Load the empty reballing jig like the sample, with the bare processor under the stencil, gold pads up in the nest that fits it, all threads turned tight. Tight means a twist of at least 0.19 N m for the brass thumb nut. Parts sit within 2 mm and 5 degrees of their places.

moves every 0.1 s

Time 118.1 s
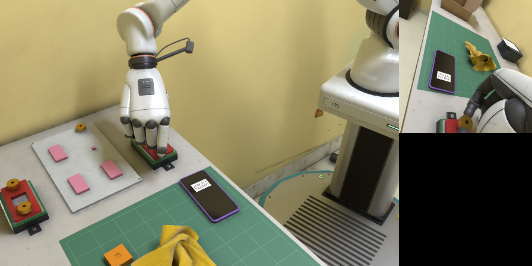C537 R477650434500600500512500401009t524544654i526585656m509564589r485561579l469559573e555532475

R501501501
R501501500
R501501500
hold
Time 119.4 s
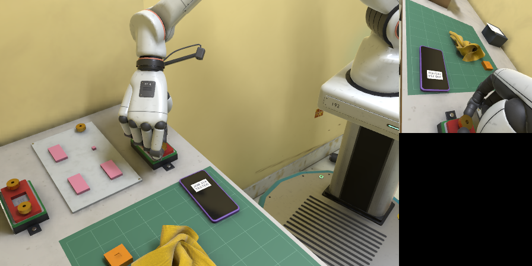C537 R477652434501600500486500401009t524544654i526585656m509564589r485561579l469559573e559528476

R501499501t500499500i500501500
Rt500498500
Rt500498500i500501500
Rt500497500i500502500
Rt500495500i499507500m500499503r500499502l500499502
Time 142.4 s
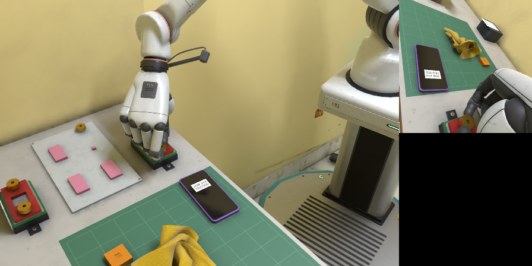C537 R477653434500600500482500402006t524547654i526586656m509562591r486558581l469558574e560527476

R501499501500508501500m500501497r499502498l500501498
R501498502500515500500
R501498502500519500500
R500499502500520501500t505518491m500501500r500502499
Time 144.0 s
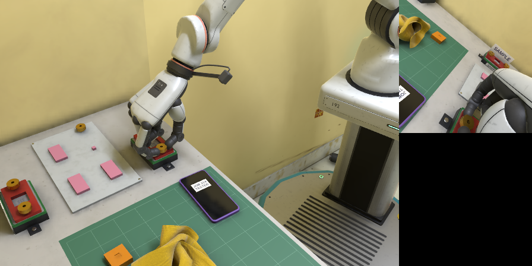C537 R478653434500600500421500438007t524546654i526586656m509564589r486561579l469559572e573517472

R502499498t501505498i501495498
Rt499500500i500501500
Rt500499500
R501499500t501499500i500502500
Rt501498500i500502500
Rt500494501i499506500m500499502r500499502l500499502
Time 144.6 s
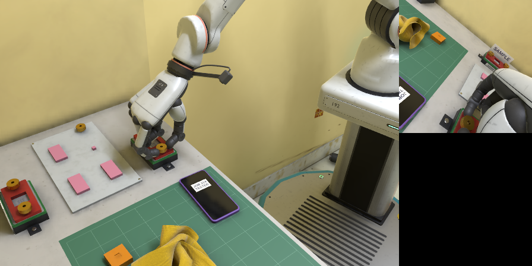C537 R478653434500600500421500439011t523544654i526588657m509564589r486561579l469559572e573517472

R501499500t500491500i498510500m500499508r500496505l501497504
Rt500493500i497510500m500497511r500497509l501497507
Rt500498500i497508500m500498510r500499506l501499505
Rt501500500m500500508r500500504l500500503
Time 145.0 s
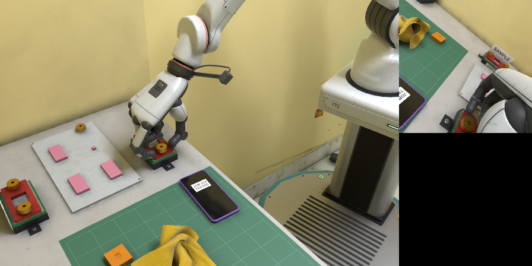C537 R478653434500600500421500439023t523536654i524599656m509561600r486557587l469556579e573517472

Ri499502500m500501505r500500503l501500502
R501497500i500497500l500500502
R500489501i501496500r500500503l501500502
R497481502m500500501r500500503l500500502
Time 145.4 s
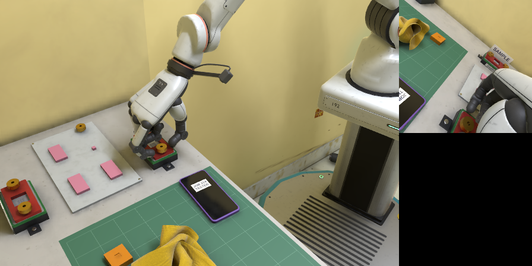C537 R478651434500600500421500439023t524536654i524598656m509562605r486557590l469556581e574516472

R485482509501500501500i500498500r500500503l501500502
R472489516502501501500l500500503
R462495521502501501500
R457498523502501502500r500500501
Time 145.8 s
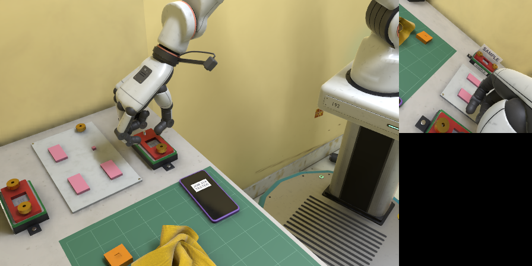C537 R467646440499600502420501439022t524536654i524597657m509562605r486557593l469556584e571518474

R456499524502501502500
R456499524503501503500l501500500
R456499524503501503500
R456498524502502503500
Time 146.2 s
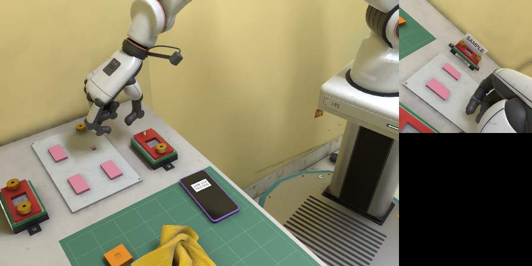C537 R448646451497600506420501440022t524536654i524597657m509562605r486557594l470556585e560527477

R456498524502502504500
R456499523503501504500
R459499521503501503500
R462499520502501503500
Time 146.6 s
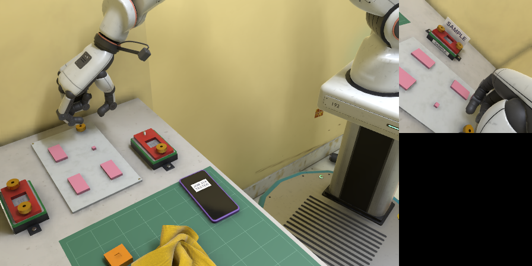C537 R428646462495599510418502442022t524536654i524597657m509562605r486557594l470556584e550539480

R474503514501501503500
R486507507
R496505502
hold
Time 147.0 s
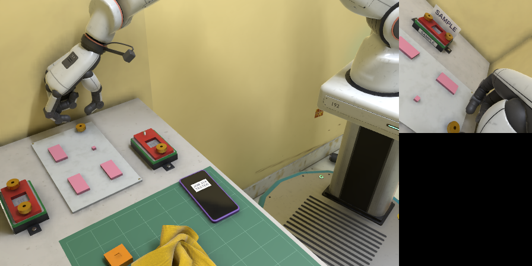C537 R420649466493599511418501443022t524536654i524597657m509562605r486557594l470556584e545547482

hold
R501499499
R501500499501499501500
R501501500501497502500
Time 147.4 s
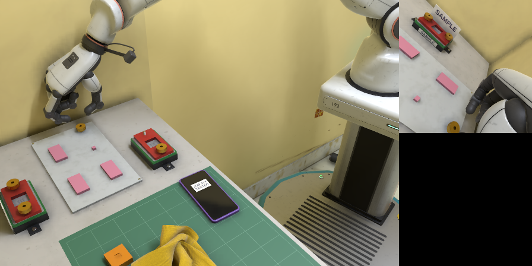C537 R420649466492599512418500442022t524536654i524597657m509562605r486557594l470556584e545546482

R501503500502494502500
R501507501503490503500
R502510501504487504500
R502510501504487505500
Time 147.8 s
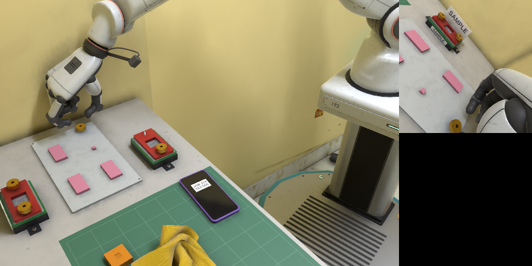C537 R420652466486598515427500432022t524536654i524597657m509562605r486557594l470556584e545548482

R502508500504489504500
R502510500502493502500
R501511501501497501500
R501510501
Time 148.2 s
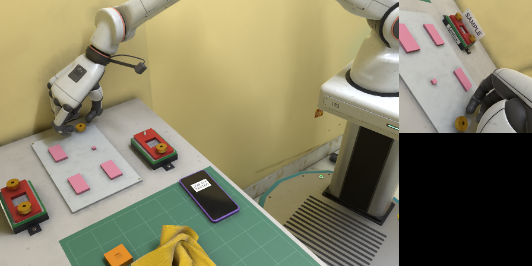C537 R420657467480597517435500424022t524536654i524597657m509562605r486557594l470556585e544550483

R501507500
hold
hold
hold
Rt500505500i500495500
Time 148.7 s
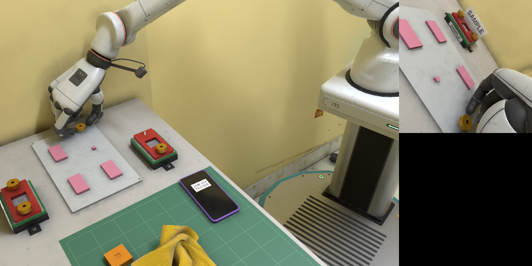C537 R420659467480597517435500424021t524536654i524596656m509562605r486557594l470556585e543551483

hold
Ri501495500
Rt500502500i501495500
Ri501495500
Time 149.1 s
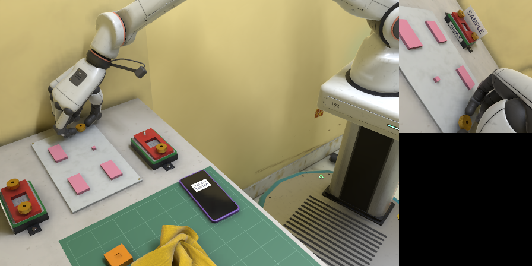C537 R420659467480597517435500424014t524541655i525591656m509562605r486557594l470556585e543551483

Rt500502500i500495500
Rt500503500i500495500
Rt500503500i500495500
Rt500504500i501495500
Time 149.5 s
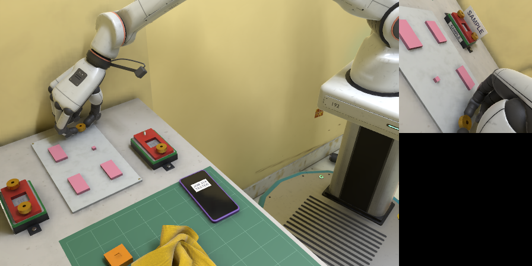C537 R420659466480597517435500424009t524544655i525587657m509562605r486557594l470556585e543551483

Rt500499500i500499500
Rt500502498i500498498m500500498r500500498l500500499
Rt501504497i501495497m500499495r500500496l500500496
Rt501506498r500500496l501500496
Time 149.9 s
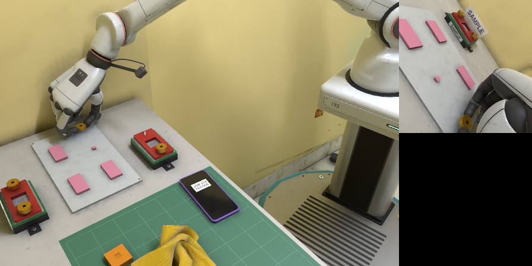C537 R420659467480597517435500424008t524544654i525586656m509561602r486557591l470556582e543551483

Ri501494498m500500495r500500496l501501496
Rt500503499i500496499m500500495r500500496l501501496
Rt500502500i500498500r500500496
R501499500m500500496r500501496l500501497
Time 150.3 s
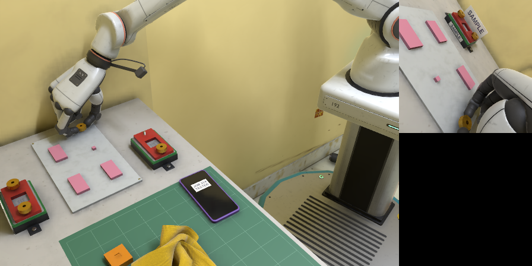C537 R420659467480597517435500424008t524544654i525585656m509561596r486557586l470557578e543551483

R501494500m500501497
R501484500r499502498
R502474499500499500500m500501500
R505468498
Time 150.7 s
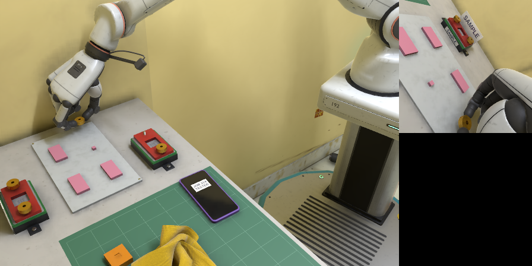C537 R420652466480597517436500423009t524544655i525586657m509562594r486559584l470558576e545548483

R512473497500496500500
R521483494500489500500
R529493492500484500500
R533498490500483499500t500503499i500497499m500500499
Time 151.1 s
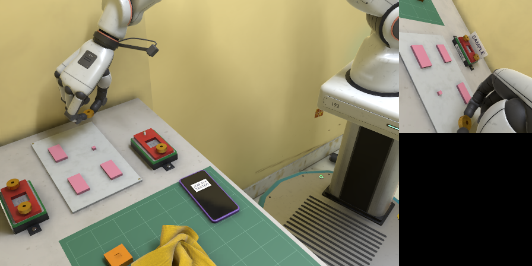C537 R429646463477596513450500414009t524544655i525586657m509562595r486559584l470558576e549540483

R535499489500482499500t501504498i501496498m500501498r500501498l500500499
R536500489499481499500m500501497r500501497l500501497
R536499489499482499500t501505498i501495498m500501497r500501497
R536499490500482498500t500505498m500501497r500501497
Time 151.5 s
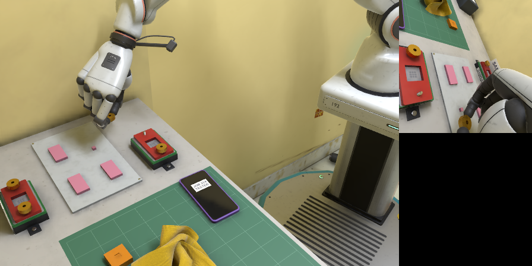C537 R444646458473596507475500403009t525545654i525585656m509564591r486560581l469559574e554533484

R536499489500481498500l500501499
R536500489499481498500t500506498i501494497r499501498
R535499490499482498500m500500499
R533499490500484499500
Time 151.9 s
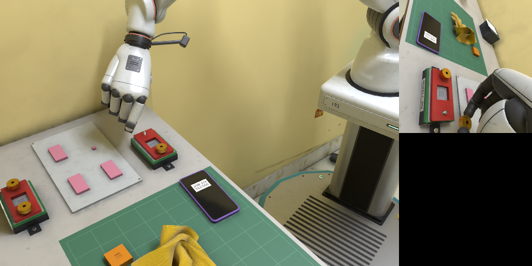C537 R458646453473596500501500400009t524545654i525585656m509564589r485561580l468560573e558529484

R525502492500487499500
R516508495500492498500
R508509498500496498500
Rt501505499i501495499l501500499
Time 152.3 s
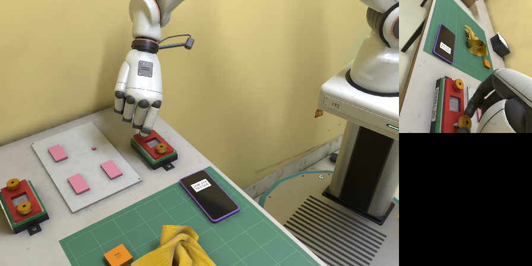C537 R464649451474596497512500401009t524545654i525585656m509564589r485561579l468560573e558529483

Rt500503499i500497499l501500500
Rm500499502r500500502l501499502
Rm500499504r500499503l501498503
R501500500t501503499m500499504r500499504
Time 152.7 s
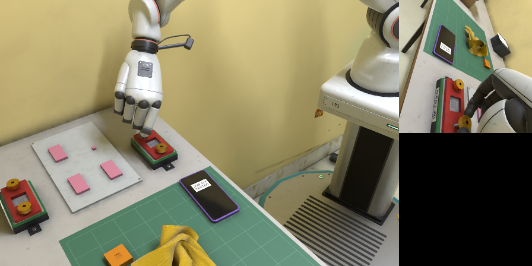C537 R464649451474597497512500401009t524545654i525586657m509563592r485560582l469558575e558529483

R501501501m500499503l501499502
R500502501
R500501501
R501501500
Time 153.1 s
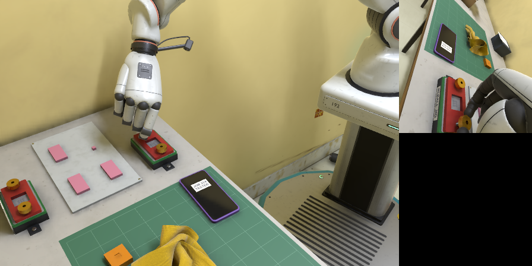C537 R464650451474597497512500401008t525544654i525586657m509562594r485559584l469558576e557530483

R502501500
R502501500
R501501500
hold
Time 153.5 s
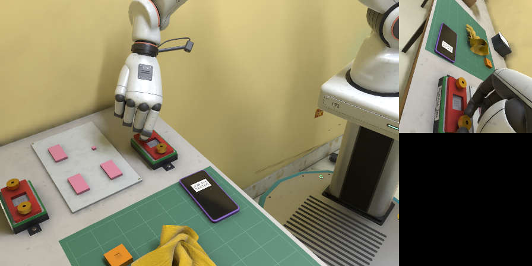C537 R464651451474597497512500401008t525544654i525586657m509562594r485559584l469558576e557530483

R501500500
hold
hold
hold
R501500500
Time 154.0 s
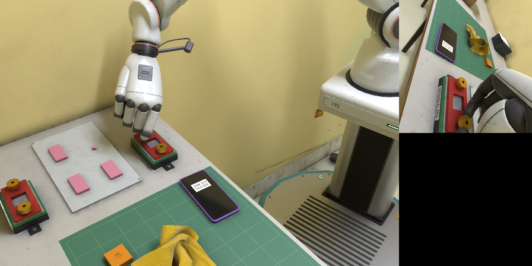C537 R464651451474597497512500401008t525544654i525586657m509562594r485559584l469558576e557530483

R501501500500501500500
R501500501500508500500
R500499501500516500500
R500499501500519501500i501496499
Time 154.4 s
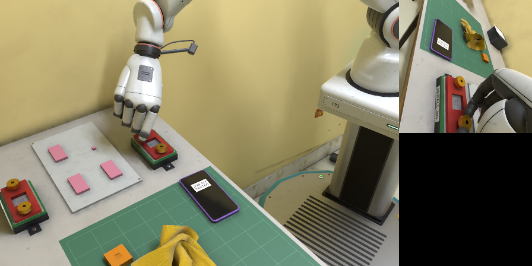C537 R464651451475597500500500400008t525544654i525586656m509562594r485559584l469558576e559528483

R500500501500518501500i501497499
R500499501500511501500t500501500i500499500
R501499501500504500500t500499500i500501500
Rt500498500i499502500
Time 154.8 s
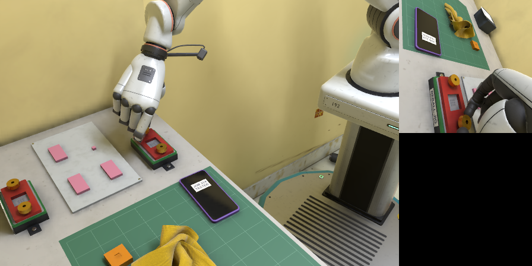C537 R464651451475597504482500402009t525544654i525586657m509562594r485559584l469558576e562525482

Rt500498500i500502500
Rt500497500i499502500
Rt499495500i499507500m500500502r500499502l500499501
Rt499494500i499509500m500499506r500500503l500499502
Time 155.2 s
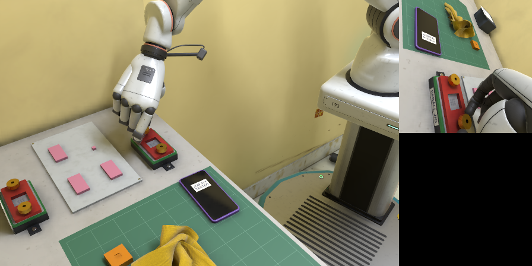C537 R464652452475597505482500402016t525540654i524592657m509562595r486559585l469557577e562525482

R501499500t499496500i499507500m500500508r500501505l500500504
Rm500500508r500501505l501500504
Rm500500505r500500503l500501504
R501499500m500500503r500500503l501500502
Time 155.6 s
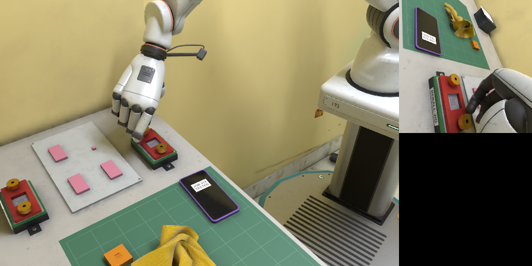C537 R464652452475597504482500402022t524536654i524597657m509562604r486560590l469557581e562525482

Rr500499502l501500502
R501498500501500498500m500500501r500499502
R501496500501500495500l500499501
R501495501502500491500r500499501l500499501
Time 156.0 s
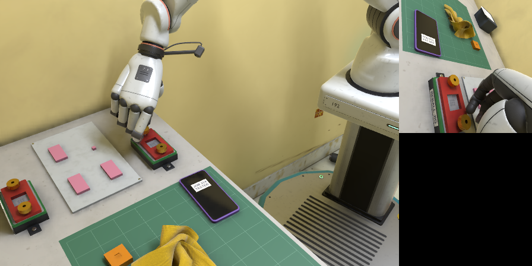C537 R464651452480598505482502402021t524537654i524597657m509562605r486559592l469556583e561526482

R500495502503501488500r500499501
R500495501503501487500r500499502l501499501
R501495501502501489500
R501496501502500491500
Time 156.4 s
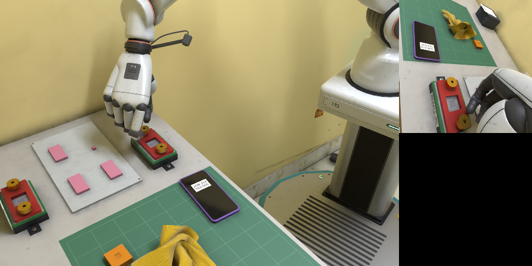C537 R465649453498600509482509402021t524537654i524597657m509561605r486557594l470555584e557530481

R501496502503500494500
R502494502507500496500
R502490504512500497500
R501493505510500498500
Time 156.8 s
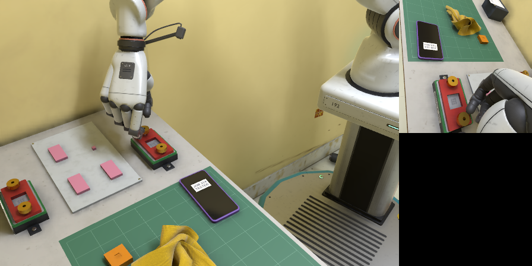C537 R465647455504598521483521404022t524537654i524597657m509561605r486557594l470555584e556532479

R500500505505500500500
R496502507502500500500i500499500
R493502509
R493502512
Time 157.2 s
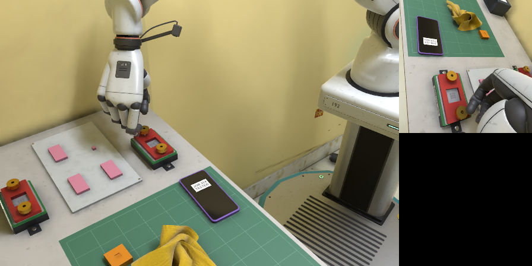C537 R463647457505597523483524404021t524537654i524596656m509561605r486557594l470555584e554533479

R497502515
R502502516
R507502515
R512500510
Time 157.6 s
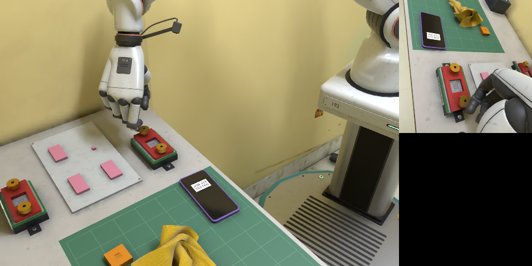C537 R464647464504597523483524404021t524537654i524596656m509561605r486557594l470555584e554533481

R515500505
R515501499i500501500
R514501494
R510501489i500502501
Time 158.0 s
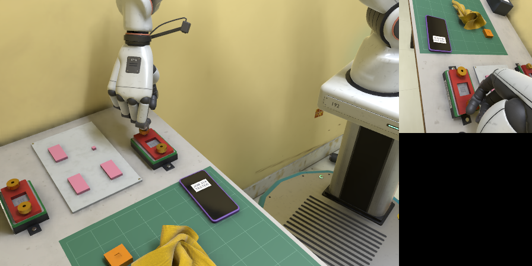C537 R469647463504597523483524404020t524537654i524595655m509561605r486557594l470555584e558529481

R506501486
R501501484
R496501485i499505502
R491501489i498506502
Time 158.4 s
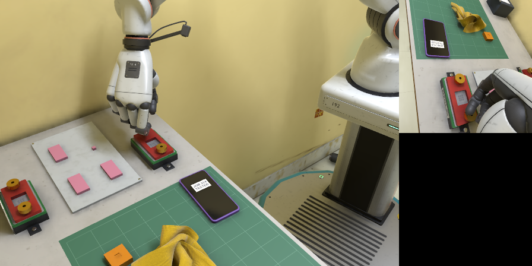C537 R468647457505597523483524404020t524537654i525593655m509562605r486557594l470555584e557530479

R488501494i498507503
R488502501
R489502506i499506503
R492503511
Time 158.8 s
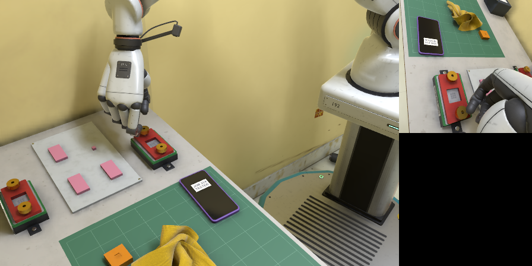C537 R463647457505597523483524404021t524537654i524597656m509562605r486557594l470555584e554533479

R496503514i499504503
R502503516
R507503515
R511504511i499501502
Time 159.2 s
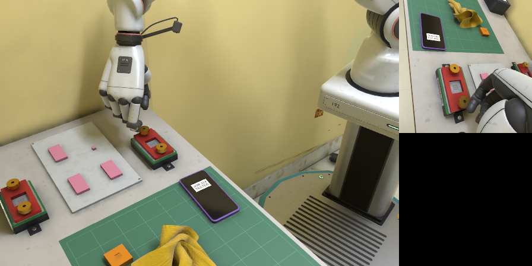C537 R464647463504597523483523404023t524537654i523600658m509562605r486557594l470555584e554533481

R514503505i500500501
R516503499i500499500
R516503494
R512503489
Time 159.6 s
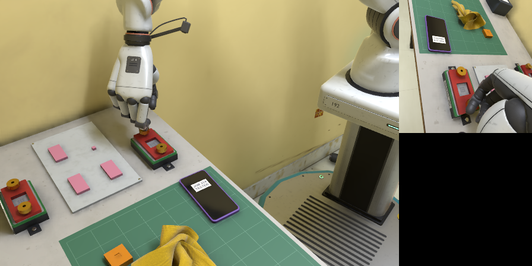C537 R469647463504597523482523404021t524537654i524595656m509562605r486557594l470555584e558529481

R507502486i499502501
R501502484
R495501485i499505502
R490502489i499506502
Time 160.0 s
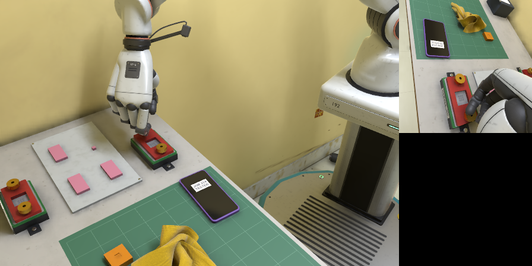C537 R468647457504597523483524404020t524537654i524594656m509562605r486557594l470555584e557530479

R488502494i499507502
R488502501
R489502506i498506503
R492502511
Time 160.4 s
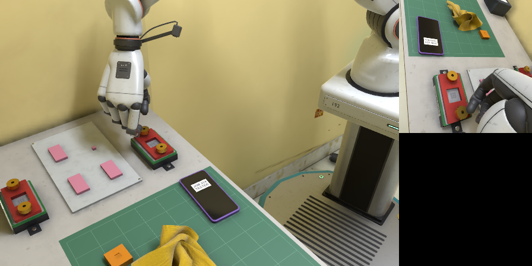C537 R463647457505597523483524404022t524537654i524597656m509562605r486557594l470555584e554533479

R496503514
R502503515
R507503515
R511503511i499500501
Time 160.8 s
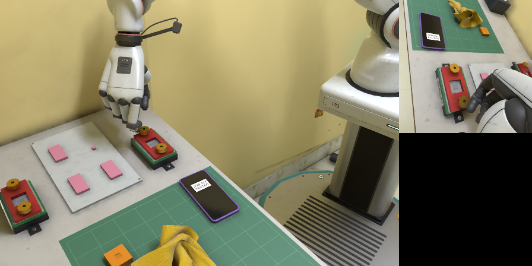C537 R464647463504597523483523404023t524537654i523600658m509562605r486557594l470555584e554533481

R515503505
R516503499i500498500
R515503494
R511502489
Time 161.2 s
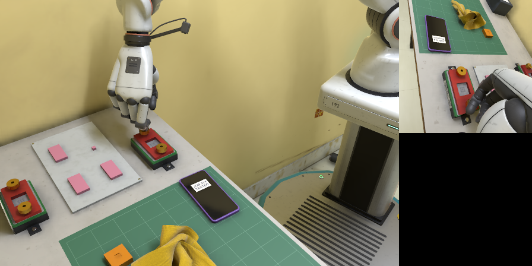C537 R469647463504597523482523404021t524537654i524595656m509562605r486557594l470555584e557529481

R507502486
R501502484
R496501485
R491502492i498506503
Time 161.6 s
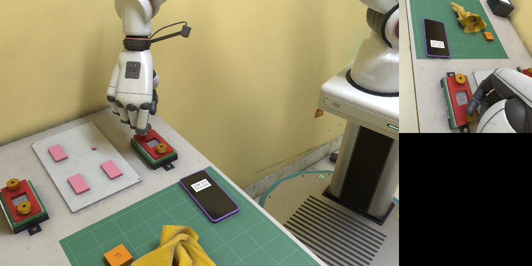C537 R468647457504597523483524404020t524537654i524594656m509562605r486557594l470555584e557530479

R489502498i498506503
R493502501i498506503
Ri498506502
Ri499505502
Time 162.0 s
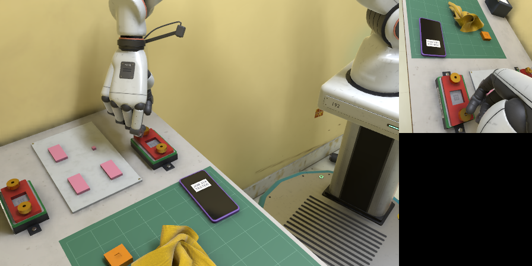C537 R466647457505597523483523404021t524537654i524596656m509562605r486557594l470555584e556532479

hold
R499503501
R495503501
R492503502
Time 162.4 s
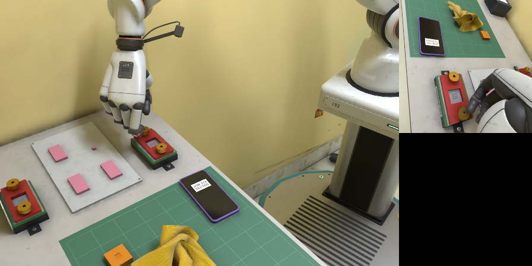C537 R464647457504597523483523404021t524537654i524597656m509562605r486557594l470555584e555532479

R493503507
R496503512
R501503515
R506503515i499502503
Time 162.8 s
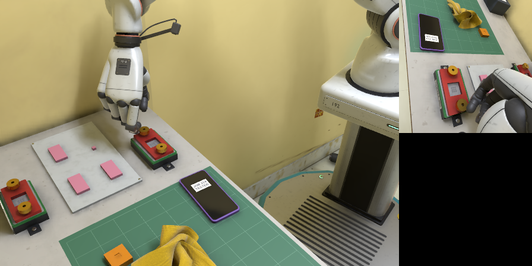C537 R463647462504597523483523404023t524537654i523600657m509562605r486557594l470555584e554534481

R512504511
R515503505i499499501
R517503499i500499500
R516503493
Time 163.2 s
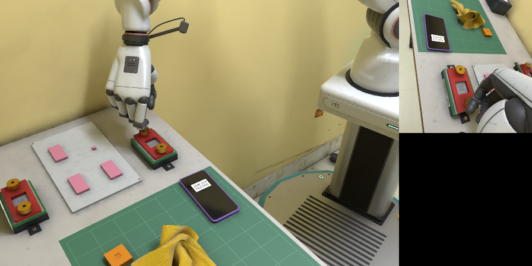C537 R468647463504597523482523404021t524537654i524596657m509562605r486557594l470555584e557530482

R511503488
R506502485
R501502484
R496501486
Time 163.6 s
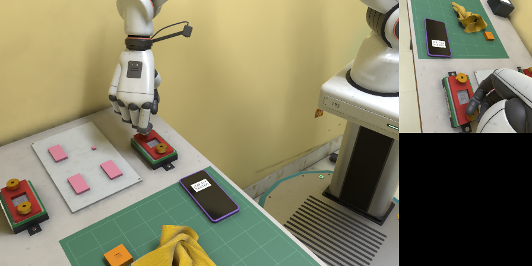C537 R469648458504597523483524404020t524537654i524593656m509562605r486557594l470555584e558529479

R491502490i499506502
R488502494i498507502
R488502500
R489502506
